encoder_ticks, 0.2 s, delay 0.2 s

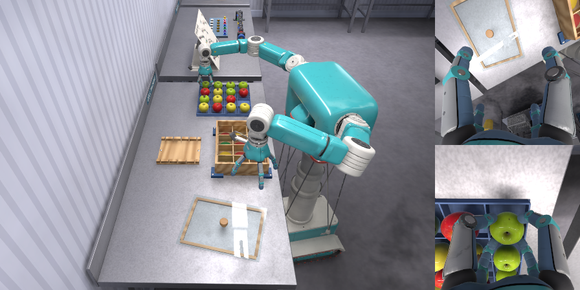R joints 52 81 -49 69 -90 87 -33, 473 -593 47, 1 0 -100, -84 -54 -1, 49, tips 0 -31 123, 30 0 123, 0 32 123, -31 0 123. L joints 109 79 -82 85 -67 105 -59, 467 386 295, 0 0 -100, 0 -100 0, 126, tips 0 73 123, 73 0 123, 0 -73 123, -73 0 123. Torso joints 393. Base. Camera 730 1082 1067, -14 -73 -67, -98 20 0
2639,2967,1494,2836,1024,3038,1670,49,0,-31,123,30,0,123,0,32,123,-31,0,123,3292,2947,1114,3018,1281,3241,1382,126,0,73,123,73,0,123,0,-73,123,-73,0,123,393,0,0,2048

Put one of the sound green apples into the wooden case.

2665,2982,1501,2843,1030,3073,1674,33,0,-15,118,9,0,115,0,9,115,-9,0,115,3292,2948,1114,3018,1281,3241,1382,126,0,73,123,73,0,123,0,-73,123,-73,0,123,393,0,0,2048
